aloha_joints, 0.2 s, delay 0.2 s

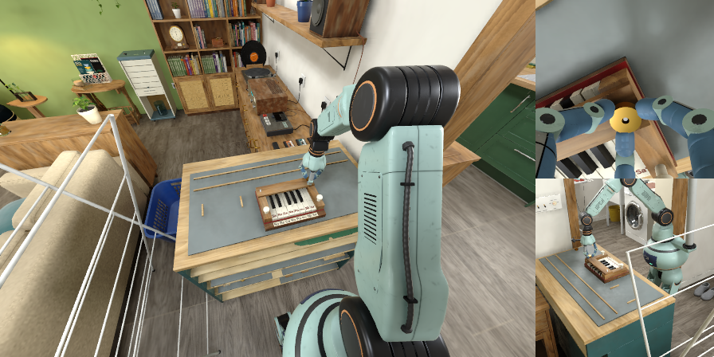R joints 13 33 98 1 45 132, 507 -120 90, 0 -1 -100, -83 -56 0, 22, tips 0 -18 146, 17 10 146, -17 10 146. Torso joints 317. Base. Head -14 49. Camera 44 191 687, 64 -16 -75, -25 -97 0
[0.228, 0.580, 1.705, 0.017, 0.781, 2.301, 0.16, 0.000, -0.018, 0.146, 0.017, 0.010, 0.146, -0.017, 0.010, 0.146, 0.317, 0.000, 0.000, 0.000, -0.250, 0.851]

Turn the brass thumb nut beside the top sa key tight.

[0.228, 0.580, 1.704, 0.017, 0.783, 2.854, 0.05, 0.000, -0.008, 0.141, 0.002, 0.002, 0.138, -0.002, 0.001, 0.138, 0.317, 0.000, 0.000, 0.000, -0.250, 0.851]
